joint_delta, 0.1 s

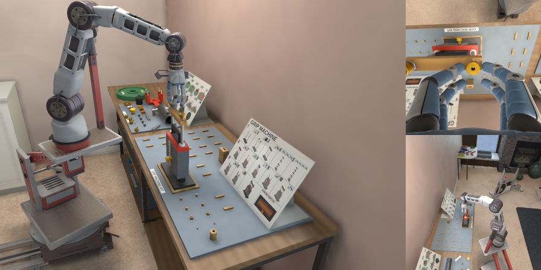R joints -37 16 93 0 71 -120, 698 312 357, 0 0 -100, -92 39 0, 31, tips 19 -24 146, 18 24 147, -18 23 147, -18 -23 147. Torso joints 418. Base. Camera 1613 -484 798, -61 65 -44, 72 70 4

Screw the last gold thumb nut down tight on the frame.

R493490512499497203499i500501500m500500500r500500500 B500500500
